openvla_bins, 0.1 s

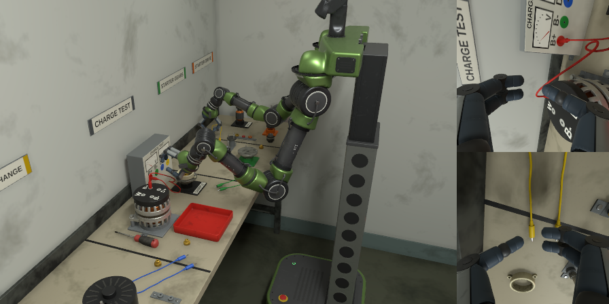R -103 -120 2296, 1 90 44, 100 -3 3, 25, tips 0 -22 130, 12 21 131, -12 21 131. L -251 49 1558, -84 10 53, 30 90 31, 26, tips 0 22 130, 12 -21 131, -12 -21 130. Base. Camera 964, -2 -90 -44

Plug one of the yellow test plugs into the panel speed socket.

128 128 128 128 128 128 52 128 128 128 128 128 128 128 128 128 130 126 130 105 131 138 52 128 128 128 128 128 128 128 128 128 128 128 128
